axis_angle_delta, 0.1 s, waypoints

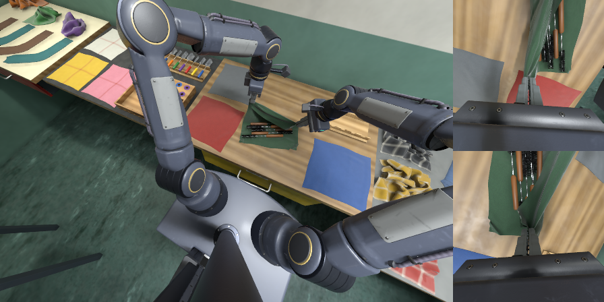R 497 -58 913, 13 30 -94, 80 53 28, 2. L 478 161 959, 0 1 -100, -96 -28 0, 2. Base. Head 30 66. Camera 24 30 1464, 35 20 -92, 50 -87 0

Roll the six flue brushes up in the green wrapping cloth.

right position: 2.1 -0.3 1.4; rotation: -0.43 0.35 -0.83 17.1; gripper: 0.2
left position: 0.3 0.1 -0.1; rotation: 0.00 0.03 1.00 1.8; gripper: 0.3
base: 0.0 0.0 0.0
